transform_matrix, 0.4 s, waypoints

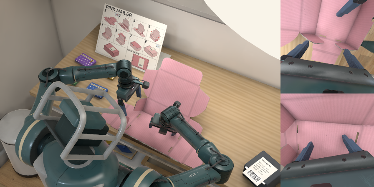R 496 -30 790, 25 33 -91, 28 -92 -26, 91. L 500 125 865, 2 -9 -100, -100 -1 -2, 110. Base. Camera -535 -647 2340, 55 39 -74, 53 -85 -5
right matrix: 0.927 0.282 0.247 0.496 0.194 -0.924 0.330 -0.030 0.321 -0.258 -0.911 0.790; gripper: 0.091
left matrix: 0.013 -1.000 0.020 0.500 -0.996 -0.015 -0.092 0.125 0.092 -0.019 -0.996 0.865; gripper: 0.110
base: 0.000 0.000 0.000

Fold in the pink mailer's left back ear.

right matrix: 0.928 0.283 0.241 0.496 0.191 -0.920 0.343 -0.030 0.319 -0.273 -0.908 0.783; gripper: 0.092
left matrix: -0.040 -0.999 0.027 0.499 -0.997 0.038 -0.067 0.125 0.066 -0.030 -0.997 0.849; gripper: 0.083
